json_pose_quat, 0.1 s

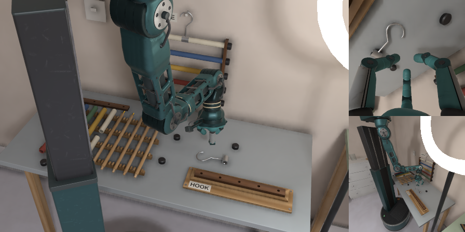R 360 201 805, 15 26 -95, 24 93 29, 34, tips 0 -26 152, 22 13 152, -22 13 152. Base. Camera -82 -745 1759, 23 73 -64, 96 -29 2
{"arm": {"position": [0.360, 0.201, 0.805], "rotation": [0.058, 0.130, 0.980, 0.140], "gripper": 0.034, "thumb": [0.000, -0.026, 0.152], "index": [0.022, 0.013, 0.152], "middle": [-0.022, 0.013, 0.152]}, "base": [0.000, 0.000, 0.000]}

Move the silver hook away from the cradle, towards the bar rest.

{"arm": {"position": [0.369, 0.182, 0.808], "rotation": [0.042, -0.067, 0.992, 0.099], "gripper": 0.035, "middle": [-0.022, 0.012, 0.152]}}
